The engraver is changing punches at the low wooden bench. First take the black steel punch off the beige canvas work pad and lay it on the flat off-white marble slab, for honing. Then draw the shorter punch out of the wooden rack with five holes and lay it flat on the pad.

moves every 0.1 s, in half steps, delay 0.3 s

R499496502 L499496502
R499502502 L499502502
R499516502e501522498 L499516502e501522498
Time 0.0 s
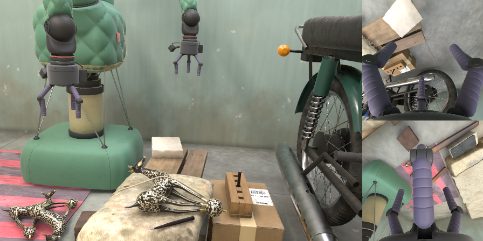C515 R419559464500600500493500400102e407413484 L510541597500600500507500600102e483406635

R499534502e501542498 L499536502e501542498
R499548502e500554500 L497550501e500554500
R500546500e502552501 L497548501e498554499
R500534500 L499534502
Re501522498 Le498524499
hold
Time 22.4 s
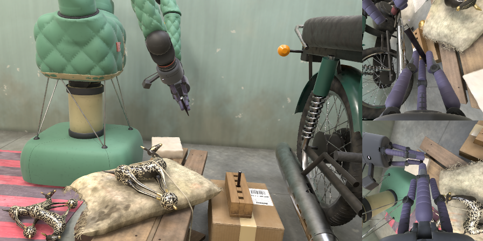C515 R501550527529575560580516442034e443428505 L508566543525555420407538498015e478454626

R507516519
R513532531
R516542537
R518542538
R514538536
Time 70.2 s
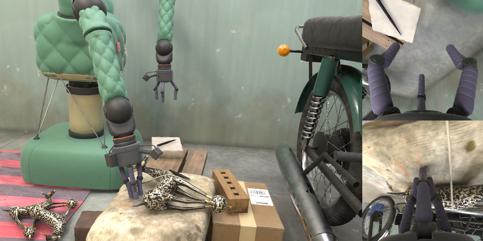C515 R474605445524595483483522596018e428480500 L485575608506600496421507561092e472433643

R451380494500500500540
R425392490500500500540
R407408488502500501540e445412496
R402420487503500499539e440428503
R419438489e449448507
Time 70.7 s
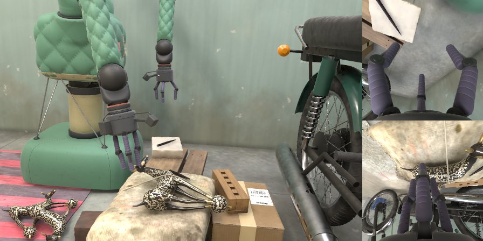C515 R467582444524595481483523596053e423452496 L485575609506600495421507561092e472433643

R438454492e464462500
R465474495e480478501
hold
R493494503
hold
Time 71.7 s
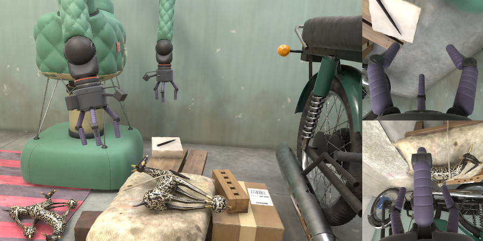C515 R450570442525595483483522596092e412440497 L485575608506600495421507561092e472433643

hold
hold
hold
hold
hold
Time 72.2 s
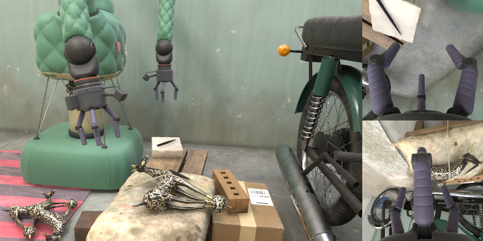C515 R450570442525595483483522596092e412440497 L485575608506600495421507561092e472433643

done
